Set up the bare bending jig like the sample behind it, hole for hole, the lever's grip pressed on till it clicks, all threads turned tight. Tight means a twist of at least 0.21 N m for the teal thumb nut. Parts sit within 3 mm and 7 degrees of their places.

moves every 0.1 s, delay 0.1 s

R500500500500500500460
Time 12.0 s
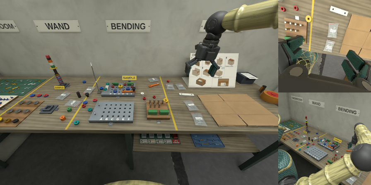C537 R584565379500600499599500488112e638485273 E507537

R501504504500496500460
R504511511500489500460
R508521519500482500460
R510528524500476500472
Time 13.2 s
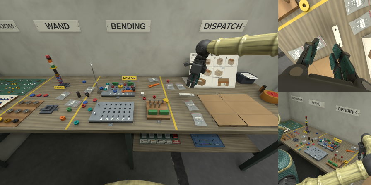C537 R595596404500600499565500576042e643509297 E507537

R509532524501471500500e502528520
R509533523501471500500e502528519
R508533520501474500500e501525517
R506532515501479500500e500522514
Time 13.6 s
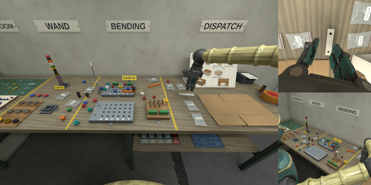C537 R599613415500600499522501598042e644524308 E507537

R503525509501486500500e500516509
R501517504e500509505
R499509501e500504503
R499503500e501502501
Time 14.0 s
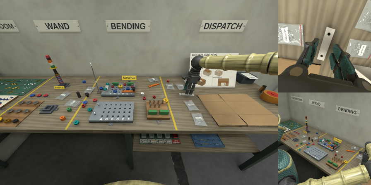C537 R600622418500600500509500600042e644528311 E507537

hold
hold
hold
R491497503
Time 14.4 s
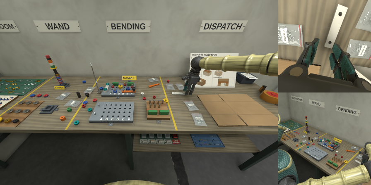C537 R600622418500600500510500600042e644529311 E507537

R481495506
R474497508
R474501508
R481504506
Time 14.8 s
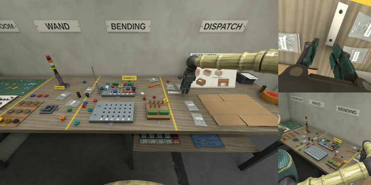C537 R592621421500600500510500600042e640528314 E507537

R489506504500501500500e494504507
R495504501e498504503
Re500502501
R499499500
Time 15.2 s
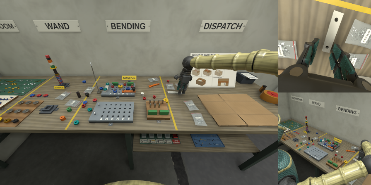C537 R588623422500600500511500599042e636528318 E507537

hold
hold
hold
R493496502
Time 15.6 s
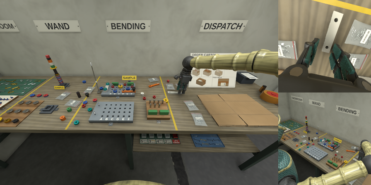C537 R588623422500600500510500599042e636529318 E507537

R485493504
R480495506
R479500506500499499500
R484504505
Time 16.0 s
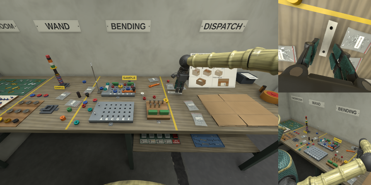C537 R582621424500600500510500599042e633527320 E507537

R491505503
R496502501
Re503504500
hold
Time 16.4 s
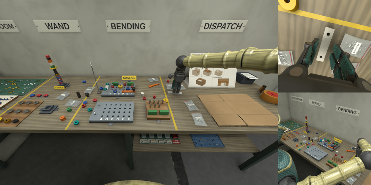C537 R578623425501600500510500600042e629528323 E507537

R500501499
hold
R499504500
R500509500
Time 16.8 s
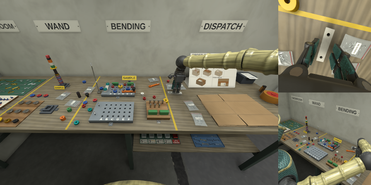C537 R578623425501600500510500600042e630529323 E507537

R500512500
R500512499
R500508499
R500504500
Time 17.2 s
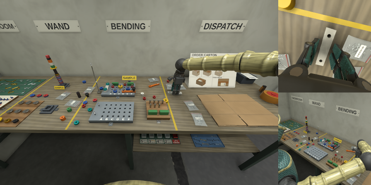C537 R578629425501600500510500600042e630531324 E507537

hold
hold
R499499500500500501460
R499499500500500501460
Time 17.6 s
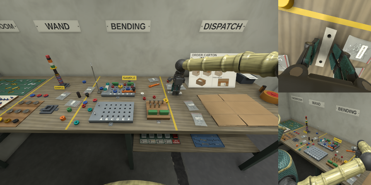C537 R578629425500600500510500600042e630531324 E507537

R500500500500500500460
hold
hold
hold
R498487499
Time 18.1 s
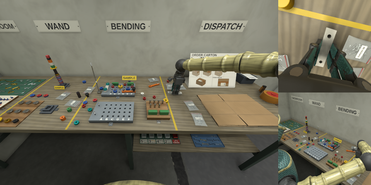C537 R578629425500600500510500600025e630531324 E507537

R495474498500501500500
R484463494500504500500e495481494
R471461489500507499500e491478495
R457469484500512499500
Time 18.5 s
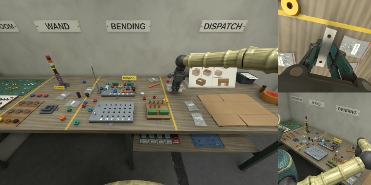C537 R573617423500600500514500599025e627523322 E507537

R447479480500516500500
R443490479500517501500e474479504
R442496479499517501500e472483506
R442500478499517501500e469484508
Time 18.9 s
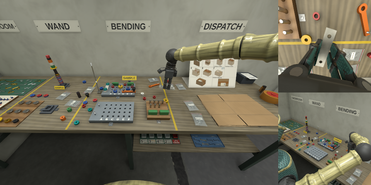C537 R550609415500600501537499593025e616513323 E507537

R441499478500517500500e467483507
R440499478500518500500e464483507
R441500478500518501500e461484506
R442500479500517501500e460485505
